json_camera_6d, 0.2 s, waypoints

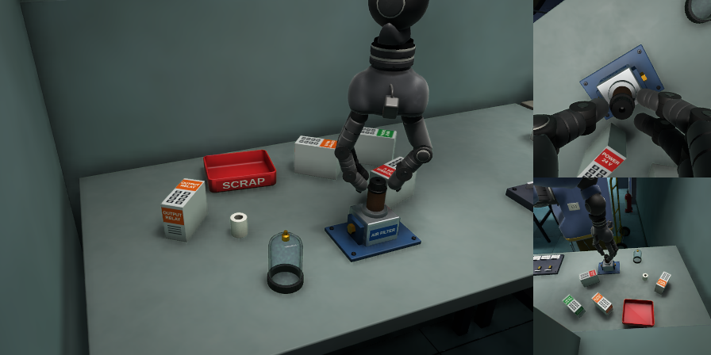R 176 -2 749, 2 88 48, -97 -10 21, 29, tips 0 -26 177, 15 25 178, -15 25 178. Camera 482, -1 -88 -48
{"arm": {"position": [0.176, -0.002, 0.749], "rotation": [-0.235, 0.473, -0.849, -0.972, -0.100, 0.214], "gripper": 0.029, "thumb": [0.000, -0.026, 0.177], "index": [0.015, 0.025, 0.178], "middle": [-0.015, 0.025, 0.178]}}

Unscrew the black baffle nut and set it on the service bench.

{"arm": {"position": [0.176, -0.002, 0.749], "rotation": [-0.302, 0.469, -0.830, -0.953, -0.127, 0.275], "gripper": 0.029, "thumb": [0.000, -0.026, 0.177], "index": [0.015, 0.026, 0.178], "middle": [-0.015, 0.025, 0.178]}}
